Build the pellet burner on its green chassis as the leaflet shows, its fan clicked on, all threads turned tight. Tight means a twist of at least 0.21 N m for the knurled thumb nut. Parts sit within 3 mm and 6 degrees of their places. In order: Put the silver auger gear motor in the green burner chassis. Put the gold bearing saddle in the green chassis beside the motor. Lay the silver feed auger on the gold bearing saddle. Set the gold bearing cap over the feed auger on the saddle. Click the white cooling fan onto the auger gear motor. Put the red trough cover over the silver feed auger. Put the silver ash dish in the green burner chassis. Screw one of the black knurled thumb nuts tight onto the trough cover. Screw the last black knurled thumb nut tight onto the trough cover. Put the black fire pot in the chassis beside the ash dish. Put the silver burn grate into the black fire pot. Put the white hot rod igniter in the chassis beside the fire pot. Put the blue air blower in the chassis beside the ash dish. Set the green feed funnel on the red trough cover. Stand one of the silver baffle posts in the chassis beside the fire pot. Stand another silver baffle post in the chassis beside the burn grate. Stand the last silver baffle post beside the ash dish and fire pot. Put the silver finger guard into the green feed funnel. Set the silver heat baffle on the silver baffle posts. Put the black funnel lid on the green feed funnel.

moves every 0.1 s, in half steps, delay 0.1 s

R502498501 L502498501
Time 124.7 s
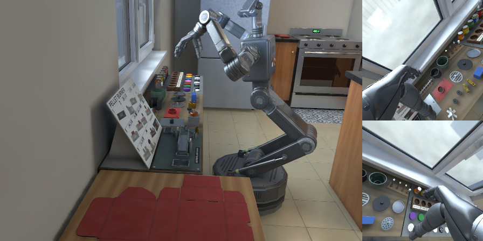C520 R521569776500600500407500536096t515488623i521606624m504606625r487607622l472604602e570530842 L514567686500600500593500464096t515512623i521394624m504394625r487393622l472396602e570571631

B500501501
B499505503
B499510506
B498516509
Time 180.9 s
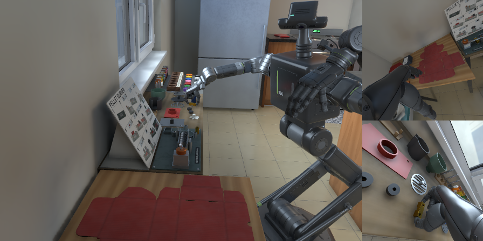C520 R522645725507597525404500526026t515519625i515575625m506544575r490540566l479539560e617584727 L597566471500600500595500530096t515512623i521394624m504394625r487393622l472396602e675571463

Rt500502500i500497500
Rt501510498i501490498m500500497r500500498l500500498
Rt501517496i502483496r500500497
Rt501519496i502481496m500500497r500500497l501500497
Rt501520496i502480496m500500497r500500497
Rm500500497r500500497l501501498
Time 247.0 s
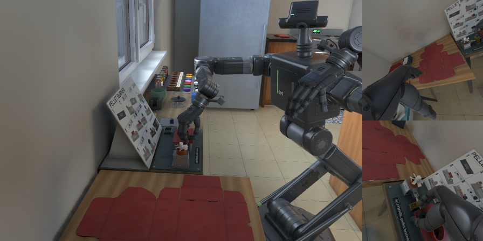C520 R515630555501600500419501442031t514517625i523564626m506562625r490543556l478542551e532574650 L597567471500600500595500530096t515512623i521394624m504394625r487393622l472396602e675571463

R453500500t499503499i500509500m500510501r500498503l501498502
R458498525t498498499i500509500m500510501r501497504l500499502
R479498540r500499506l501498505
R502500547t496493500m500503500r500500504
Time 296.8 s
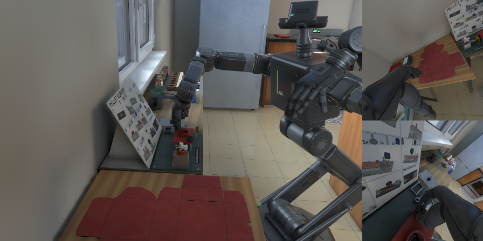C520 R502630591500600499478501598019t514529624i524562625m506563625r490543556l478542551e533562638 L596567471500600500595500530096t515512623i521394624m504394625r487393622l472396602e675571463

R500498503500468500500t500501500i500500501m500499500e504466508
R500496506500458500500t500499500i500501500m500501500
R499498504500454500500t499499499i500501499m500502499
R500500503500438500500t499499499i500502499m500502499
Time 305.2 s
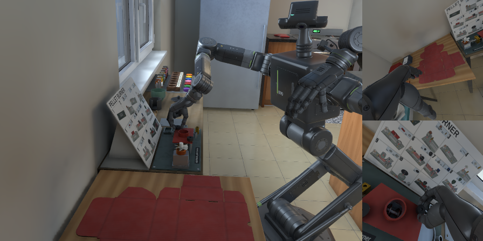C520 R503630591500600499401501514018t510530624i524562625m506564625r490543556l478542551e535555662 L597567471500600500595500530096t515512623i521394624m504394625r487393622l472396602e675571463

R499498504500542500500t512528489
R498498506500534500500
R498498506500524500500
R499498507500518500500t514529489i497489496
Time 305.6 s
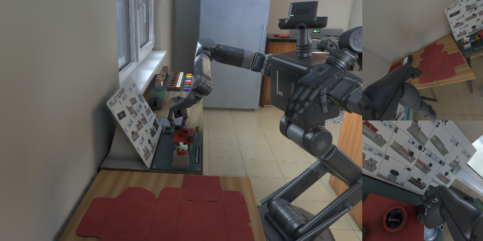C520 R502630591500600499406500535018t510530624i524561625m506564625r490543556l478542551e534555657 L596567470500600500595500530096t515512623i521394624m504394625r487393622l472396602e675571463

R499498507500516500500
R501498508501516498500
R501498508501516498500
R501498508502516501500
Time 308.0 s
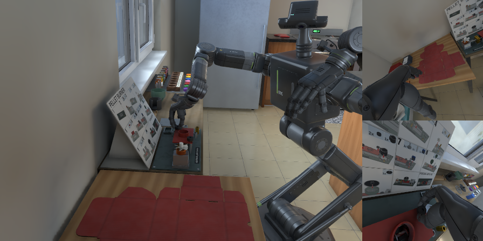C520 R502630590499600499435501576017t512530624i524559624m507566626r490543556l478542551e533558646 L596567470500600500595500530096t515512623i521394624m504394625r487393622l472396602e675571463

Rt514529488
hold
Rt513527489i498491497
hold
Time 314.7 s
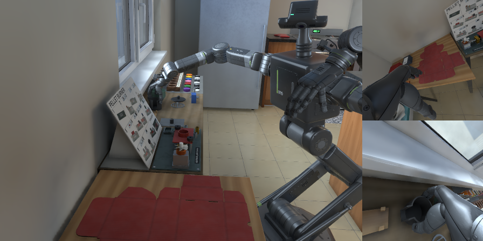C520 R467637706500600500424500565067t515505625i524588626m507587625r490540565l479539559e560565708 L596567471500600500595500530096t515512623i521394624m504394625r487393622l472396602e675571463

Rr500500497
Rt502533495i499484499m500483497r500500497l501501497
R500492500r500500497
R500476500i499483499r500500497l500500498
R501454496r500500497l500500498
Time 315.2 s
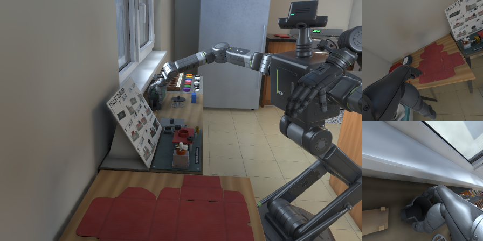C520 R467637706500600500424500565065t515507625i524587626m506587625r490540561l479540555e560565708 L596567471500600500595500530096t515512623i521394624m504394625r487393622l472396602e675571463

R507426482e509476508
R516408466r500501498l500501498e515470510
R529412441
R539428420500502500500
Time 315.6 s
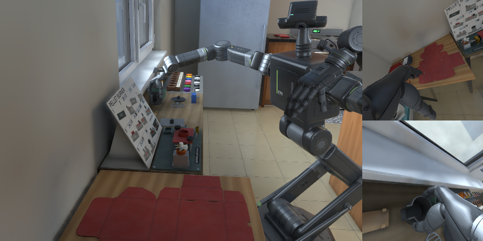C520 R468625703500600500424500565065t515507625i524587626m506587625r490540558l479540553e562562710 L596567471500600500595500530096t515512623i521394624m504394625r487393622l472396602e675571463

R545454404r499501499l500501499
R547470395
R550484392e485486487
R550490392498502499500r500502499e477482481
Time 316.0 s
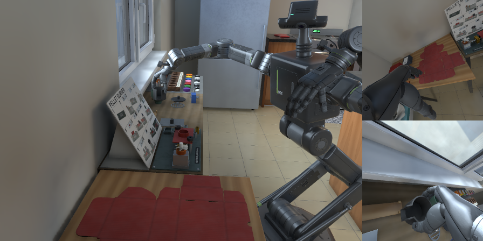C520 R476615685499600500424500565065t515507625i524587626m506587625r490541557l478541551e563559710 L596567471500600500595500530096t515512623i521394624m504394625r487393622l472396602e675571463

R551494391e472482471
R551498391e468484467
R551498391e467480459
R550496392500502500500e461478451
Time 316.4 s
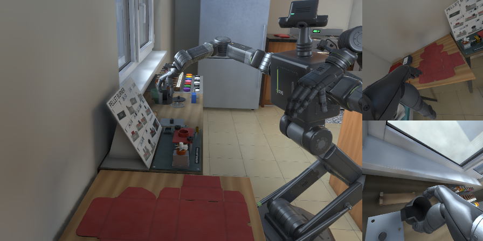C520 R487614661500600500425500566065t515507625i524587626m506587625r490543556l478541551e557555704 L596567471500600500595500530096t515512623i521394624m504394625r487393622l472396602e676570463

R551496394e457480445
R550496392e455482438
R550496392e455482433
R551496394498502499500e454482424
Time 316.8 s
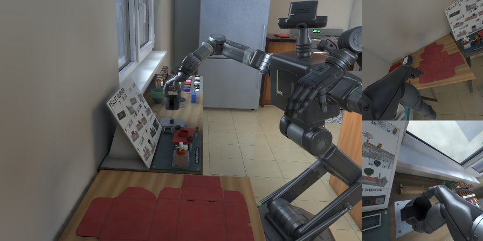C520 R495614643499600500426499567065t515507625i524587626m506587625r490543556l478541551e550552695 L596567471500600500595500530096t515512623i521394624m504394625r487393622l472396602e675571463

R550498395e456486416
R548502397e460488414
R546518403e463498411
R541532414
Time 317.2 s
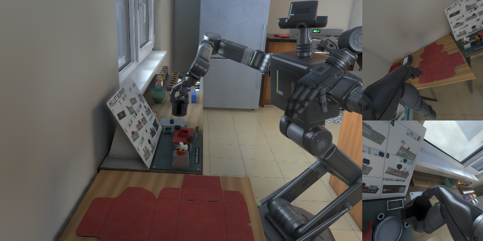C520 R506615619500600500426500568065t515507625i524587626m506587625r490543556l478541551e540549675 L596567471500600500595500530096t515512623i521394624m504394625r487393622l472396602e675571463

R528544445
R515546473
R505532494
hold
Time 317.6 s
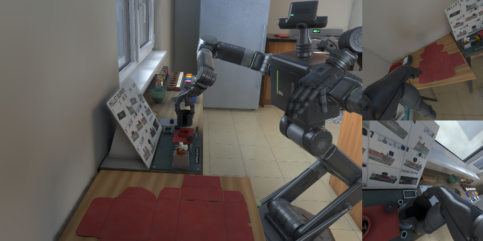C520 R511623609500600500426500568065t515507625i524587626m506587625r490543556l478541551e536552667 L596567470500600500595500530096t515512623i521394624m504394625r487393622l472396602e675571463

hold
hold
hold
hold
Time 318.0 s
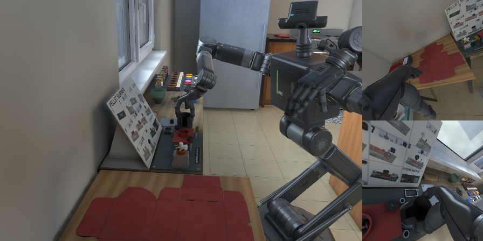C520 R511625608500600500426500568065t515507625i524587626m506587625r490543556l478541551e536553666 L596567471500600500595500530096t515512623i521394624m504394625r487393622l472396602e675571463

R500496506
hold
hold
hold
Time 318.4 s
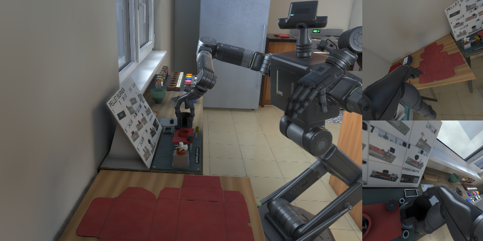C520 R511625609500600500426500568065t515507625i524587626m506587625r490543556l478541551e536553667 L596567471500600500595500530096t515512623i521394624m504394625r487393622l472396602e675571463

hold
R503498505
R505502507497502500500
R505506507
R503508503
R502508501
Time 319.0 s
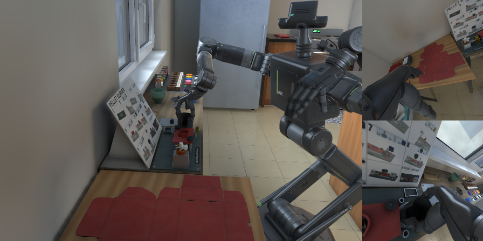C520 R511626609500600498427501568065t515507625i524587626m506587625r490543556l478541551e536554668 L596567471500600500595500530096t515512623i521394624m504394625r487393622l472396602e675571463

R502508501
R500508503
R500508503
R500508503
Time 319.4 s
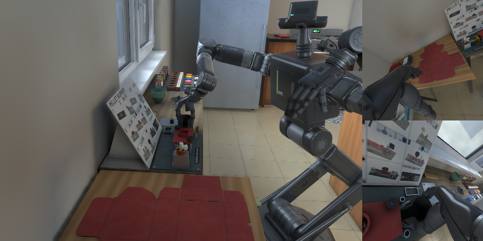C520 R511628609500600499427501568065t515507625i524587626m506587625r490543556l478541551e536555667 L596567471500600500595500530096t515512623i521394624m504394625r487393622l472396602e675571463

R502508501
R502508501
R502508501
R500508503
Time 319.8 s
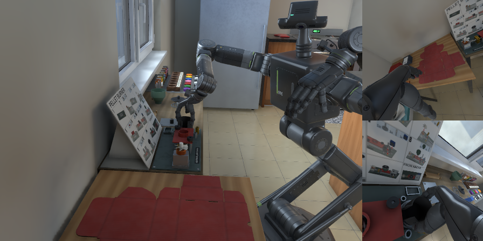C520 R511631609500600499427501568065t515507625i524587626m506587625r490543556l478541551e535557667 L596567471500600500595500530096t515512623i521394624m504394625r487393622l472396602e675571463

R500506503e500498494
R500508503
R502506501
R502508501
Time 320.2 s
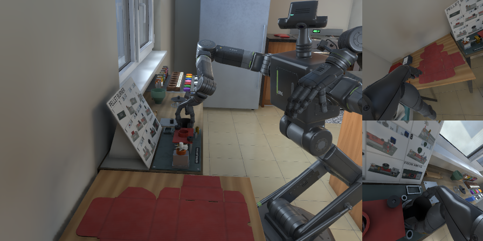C520 R511633609500600499427501568065t515507625i524587626m506587625r490543556l478541551e535557666 L596567471500600500595500530096t515512623i521394624m504394625r487393622l472396602e675571463

R502506501t501532495i497483499m501483497
R502504504
hold
hold
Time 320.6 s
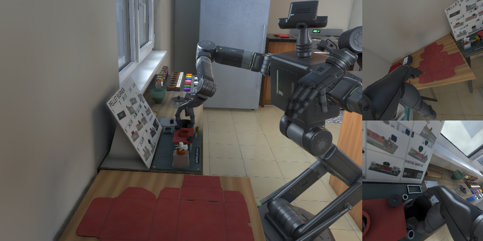C520 R511634609500600499427501568066t515506625i524587626m507587625r490543556l478541551e535558666 L596567471500600500595500530096t515512623i521394624m504394625r487393622l472396602e675571463

hold
R502502501t500518499i499491500m500491499
R502500501t500502500i500499500m500499500
Rt500499500i500501500m500501500
R500498503t500499500i500502500m500501500
R500488503t500499500i500502500m500502500
R502476501t500498500i500502500m500502500
R502460501t500493500i500506500m500507500r500498502l500499502
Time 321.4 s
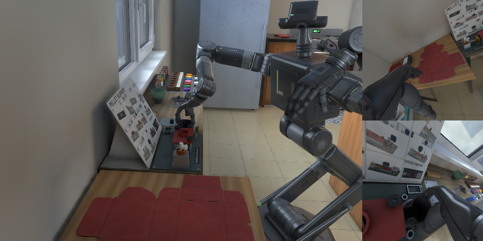C520 R511633609500600499427501568071t515504625i524590626m507590625r490543556l478541551e535557666 L596567471500600500595500530096t515512623i521394624m504394625r487393622l472396602e675571463

R502452501t500494500i500505500r500497504l500498505
R500464503t500497500m499504500r500498506l500499504
hold
R500496503l501500502
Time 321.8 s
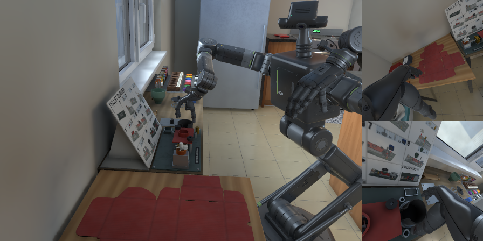C520 R512627609500600498427501568082t515498625i524595626m507595625r490540561l478540555e536555667 L597567471500600500595500530096t515512623i521394624m504394625r487393622l472396602e675571463

Rr500500502
Rr500500502l500500502
Rm500499500l500500501
Rt500498500i497503500m499486498
Rt500494499i494507499m499461482r500500501
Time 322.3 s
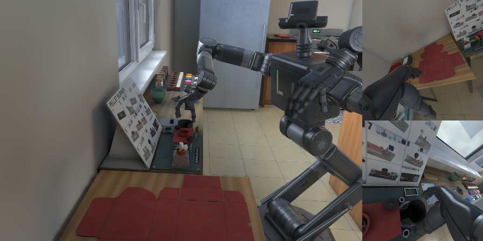C520 R512626609500600498427501568081t515498625i523596626m506591625r490540564l478540558e536555668 L596567471500600500595500530096t515512623i521394624m504394625r487393622l472396602e675571463

Rt501491499i493509499m500456464l501500501
Rt501492498i495507498m501467459r500500502
Rm501487473l500500501
Rt500499500l500499501
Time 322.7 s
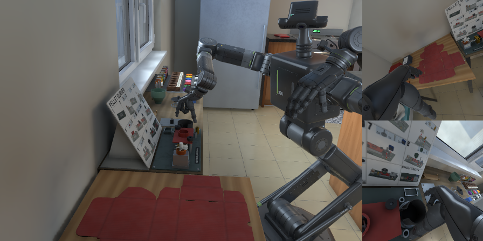C520 R512626609500600499427501568072t515488623i516605624m506545585r490540566l479540559e536555668 L596567471500600500595500530096t515512623i521394624m504394625r487393622l472396602e675571463

Rm500499494
Rm500500495
hold
R501492514t499508501i499488502
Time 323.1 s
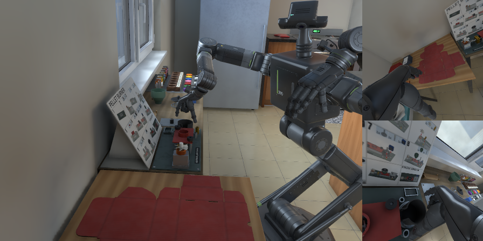C520 R512626609500600499427501568071t515488623i516606623m506543575r490540566l479539559e536555668 L596567471500600500595500530096t515512623i521394624m504394625r487393622l472396602e675571463

R503482539t499513501i499482502e514482536
R505478575500498500500t500514501i500484501
R509486610i500488500
R514496635500498500500i500488500
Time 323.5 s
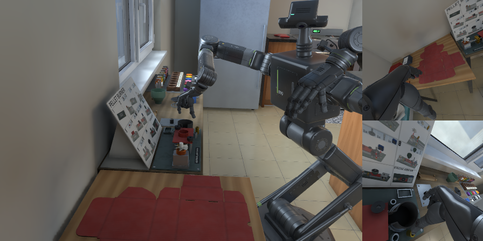C520 R512623622500600499426501567047t515503626i515586625m506543574r490540566l479539559e541553681 L596567470500600500595500530096t515512623i521394624m504394625r487393622l472396602e676570463

R513498648500498500500i500488500
R515500652501496498500t500502498i500488500e600526638
R515500652t500508499i500488500e617534631
R515500652500496500500t500511500i500493500
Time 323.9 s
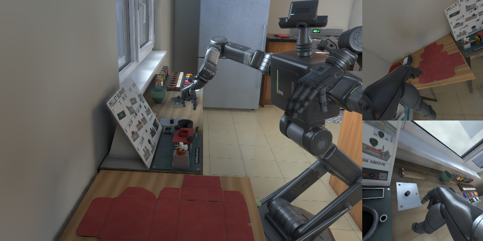C520 R515623648500600499425501566037t515506624i515572625m506543574r490540566l479539559e554556702 L596567471500600500595500530096t515512623i521394624m504394625r487393622l472396602e676571463

R514500654t500512500i500494500
R514500654502496501500t500512500i500496500
R512500652t500511500
R514500654503496500500t500510500e642578537
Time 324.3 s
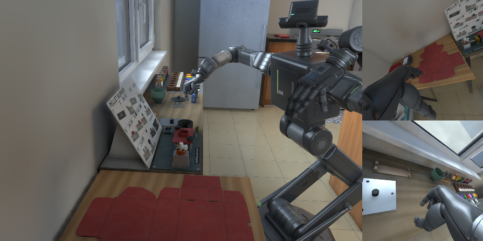C520 R518623681500600498423501564016t515522624i515565626m506543574r490540566l479539559e590571725 L597567471500600500595500530096t515512623i521394624m504394625r487393622l472396602e676571463

R512500655t500506499i501492498m500500499r500500499e629572521
R512500652500496500500t500501500i499500500m500500501r500501500e610558507
R512500652502496501500t500502499i500499499m500500501r500501500e595544499
R514500651503496500500t501512497i502490497m500500498r500500498l500501498e570536494
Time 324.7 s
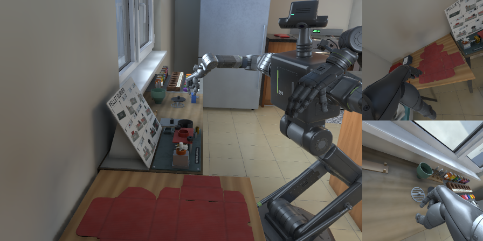C520 R520623708500600498422501562010t515528624i515562625m506543574r490540566l479539559e608581728 L597567471500600500595500530096t515512623i521394624m504394625r487393622l472396602e675571463

R511500651503496500500t500501500i500502500m500500499r500499500l501500500
R511500651t500503500i500498500
R512500652502496501500t499495502i498508502m500500501r500500501l500500501e524508497
R512500647m500500501e510506498
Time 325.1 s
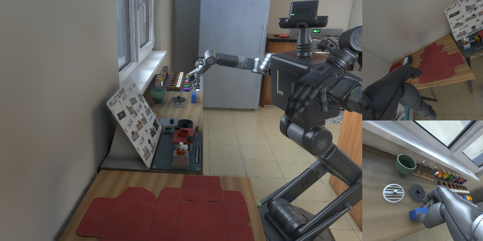C520 R524624742500600499420501560004t516532624i516560625m506543574r490540566l479539559e621587727 L597566471500600500595500530096t515512623i521394624m504394625r487393622l472396602e675571463

R511500641e492502501
R508506617503498500500e485494503
R504520585e483500501
R501522548
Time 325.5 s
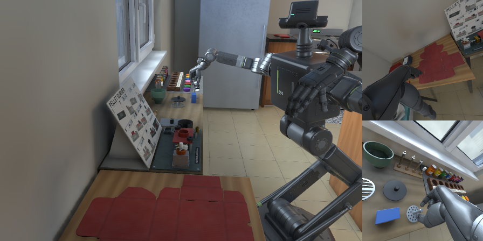C520 R526626766500600499419500559009t515529625i515564625m506544574r490540566l478539559e619587727 L597566471500600500595500530096t515512623i521394624m504394625r487393622l472396602e675571463

hold
R499502502
hold
hold
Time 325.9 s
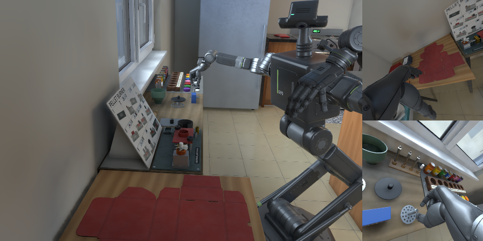C520 R526628768500600500419500559009t515529625i515564625m506544574r490540566l478539559e619587727 L597566471500600500595500530096t515512623i521394624m504394625r487393622l472396602e675571463

hold
hold
R497498495
R495498493
hold
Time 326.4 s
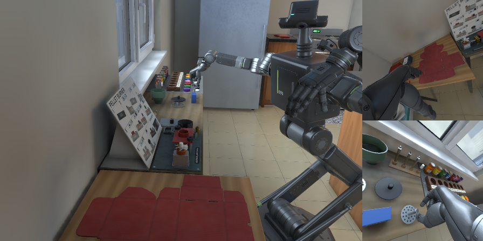C520 R526628768500600500419500559009t515529625i515564625m506544574r490540566l478539559e619587727 L597566471500600500595500530096t515512623i521394624m504394625r487393622l472396602e675571463

hold
hold
R499512502
R499524502
R499532502
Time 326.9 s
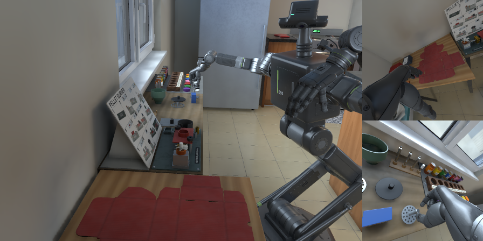C520 R526629768500600500419500559009t515529625i515564625m506544574r490540566l478539559e618587727 L597566471500600500595500530096t515512623i521394624m504394625r487393622l472396602e675571463

R498530499
R498520499
hold
hold
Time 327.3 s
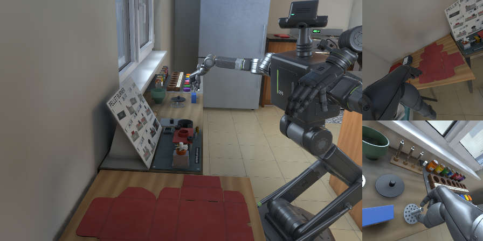C520 R526634768500600500419500559009t515529625i515564625m506544574r490540566l478539559e619587727 L597566471500600500595500530096t515512623i521394624m504394625r487393622l472396602e675571463

hold
R498500499t500506500i501495500
hold
R498500499t500506500i500495500
Rt500501500i500495500
Rt500501500i500498500
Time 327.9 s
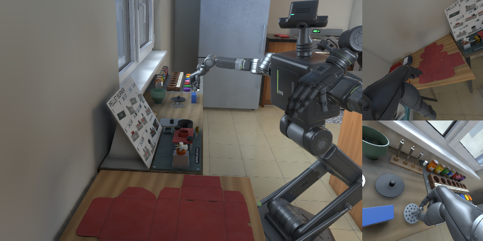C520 R526635768500600500419500559002t515534625i516559626m506543574r490540566l478539559e619587727 L597566471500600500595500530096t515512623i521394624m504394625r487393622l472396602e675571463

Rt501506498i501495498m500500499r500500499
Rt501511496i501492496m500500497r500500497l500500498
Rt501514495i502489495l501500497
Ri502489496m500500497r500500497
Rt501512496m500500497r500500497l501501497
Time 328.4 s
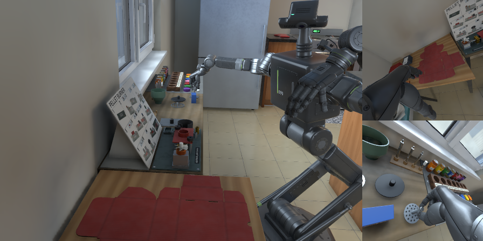C520 R526635768500600500419500559000t515536624i516558625m506544572r490540563l479539557e619587727 L597566471500600500595500530096t515512623i521394624m504394625r487393622l472396602e675571463

Rm500500497r500500497
Rm500500497r500500497l500500498
Rm500500497r500500497l500500498
R500492497
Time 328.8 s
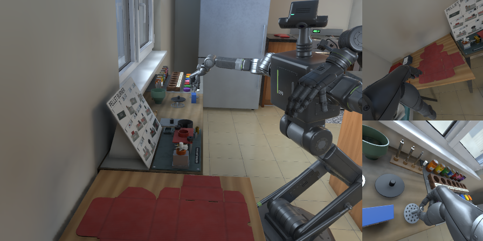C520 R526635768500600500419500559000t515536624i516558625m506544568r490540560l479540554e619587727 L597566471500600500595500530096t515512623i521394624m504394625r487393622l472396602e675571463

R500474497m500500497r500501498l500501498
R497450495
R494422479500498500500m500500497e496494502
R494404461m500501498r499501499l500501499
